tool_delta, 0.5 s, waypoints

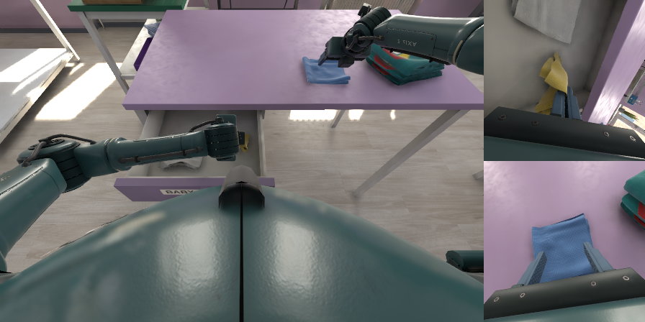R 305 376 636, 4 77 64, 100 -1 -5, 72. L -38 454 379, 0 74 67, 1 -67 74, 2. Base. Head 0 57. Camera 1250, 0 84 54, 100 0 0

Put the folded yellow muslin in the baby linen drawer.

R500500500 L499483498515500500498 B500500500
